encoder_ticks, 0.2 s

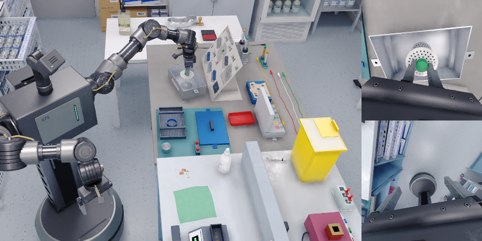R joints 124 8 -113 83 -77 35 162, 555 -100 253, 0 0 -100, 0 -100 0, 110. L joints 31 115 -80 65 -54 39 107, 68 852 110, 1 -1 -100, -79 61 -1, 28. Torso joints 722. Base. Camera 1319 -423 1532, -49 49 -72, 68 74 4
3456,2140,767,2993,1167,2449,3893,110,2396,3361,1133,2783,1433,2495,3266,28,722,0,0,2048

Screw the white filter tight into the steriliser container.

3456,2139,767,2991,1167,2449,3893,110,2426,3342,1100,2781,1449,2477,3273,0,722,0,0,2048
